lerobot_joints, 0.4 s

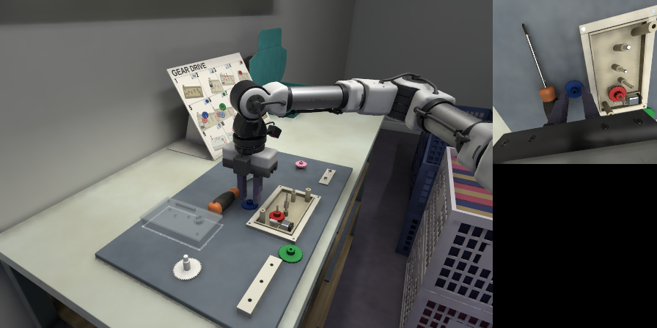R joints 60 93 -85 109 -85 94 -43, 709 -39 40, 0 0 -100, -100 -5 0, 25. Torso joints 555. Camera 422 442 418, 46 -75 -47, -85 -52 0
{"j1.pos": 59.6, "j2.pos": 93.3, "j3.pos": -85.2, "j4.pos": 109.5, "j5.pos": -85.2, "j6.pos": 93.6, "j7.pos": -42.6, "grip.pos": 23, "t1.pos": 554.8}

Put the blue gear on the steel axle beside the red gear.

{"j1.pos": 59.7, "j2.pos": 92.6, "j3.pos": -86.1, "j4.pos": 109.7, "j5.pos": -86.2, "j6.pos": 92.9, "j7.pos": -42.6, "grip.pos": 0, "t1.pos": 554.8}
